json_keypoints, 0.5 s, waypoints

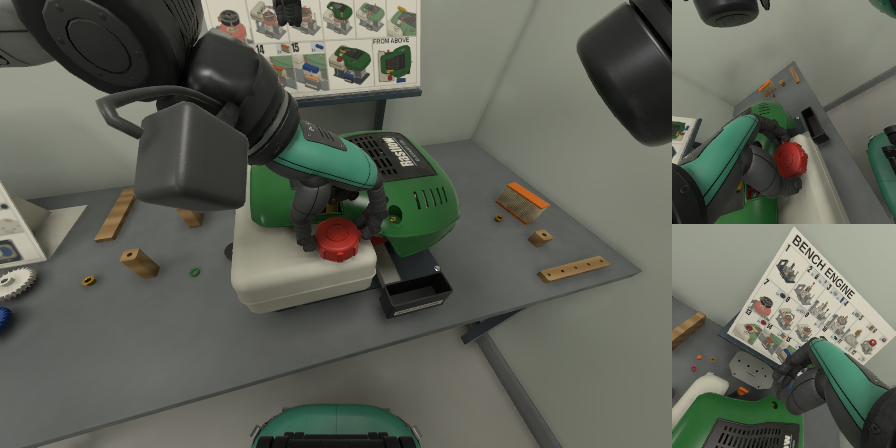R 582 62 413, 1 1 -100, 98 19 2, 1, tips 14 35 121, 25 52 126, 5 50 125, -10 43 56, -22 42 51. L 354 -5 240, 0 0 -100, -36 93 0, 54, tips 15 -8 125, 24 -78 126, 6 -76 125, -10 -40 66, -21 -39 60. Base. Head 0 35. Camera 184 0 448, 66 0 -75, 0 -100 0
{"right": {"points": [579.9, 60.6, 533.1, 571.5, 60.0, 413.0, 591.7, 63.8, 413.3], "thumb": [14.2, 35.2, 121.0], "index": [25.0, 51.8, 126.1], "middle": [4.9, 49.7, 125.2], "ring": [-10.2, 43.0, 56.2], "little": [-21.8, 41.6, 51.0]}, "left": {"points": [353.7, -5.0, 359.8, 340.6, 29.6, 239.8, 367.4, -39.2, 239.8], "thumb": [15.0, -8.4, 124.6], "index": [24.0, -78.0, 125.7], "middle": [6.0, -76.3, 125.2], "ring": [-10.1, -40.3, 65.8], "little": [-21.3, -38.8, 59.8]}, "base": [0.0, 0.0, 0.000], "head": [0.001, 0.620]}

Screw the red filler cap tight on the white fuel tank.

{"right": {"points": [579.7, 60.9, 532.7, 571.7, 60.3, 412.6, 591.3, 64.0, 412.9], "thumb": [17.9, 63.1, 108.8], "index": [19.3, 35.9, 118.4], "middle": [3.6, 35.8, 116.0], "ring": [-10.1, 42.9, 56.0], "little": [-21.3, 40.8, 52.7]}, "left": {"points": [352.8, -6.5, 359.4, 350.7, 21.7, 239.6, 356.0, -32.5, 239.2], "thumb": [15.1, -20.5, 123.6], "index": [23.1, -70.8, 124.9], "middle": [5.9, -69.8, 124.5], "ring": [-10.1, -40.3, 63.8], "little": [-21.3, -39.8, 57.8]}, "head": [0.002, 0.619]}
